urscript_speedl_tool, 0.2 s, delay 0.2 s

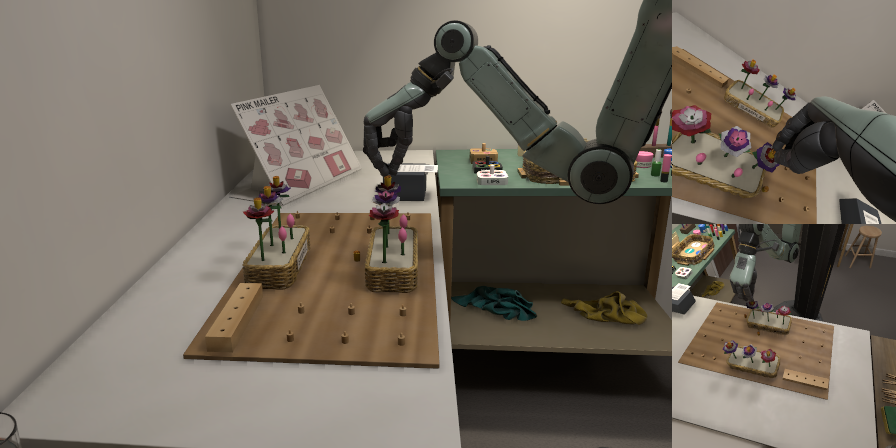R 92 289 1127, 0 100 0, -97 0 25, 0, tips 20 49 148, 31 63 149, 8 63 149, -13 48 79. Base. Camera 1261, -1 34 94, 100 4 0

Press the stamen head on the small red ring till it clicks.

speedl(in_tool([0.000, 0.000, 0.023, 0.00, 0.00, 0.00]), a=5)
rq_move(254)
set_thumb([-0.004, -0.016, 0.004])
set_index([0.002, 0.006, 0.004])
set_middle([0.001, 0.008, 0.003])
set_ring([0.000, 0.000, -0.009])
set_base([0.000, 0.000, 0.00])
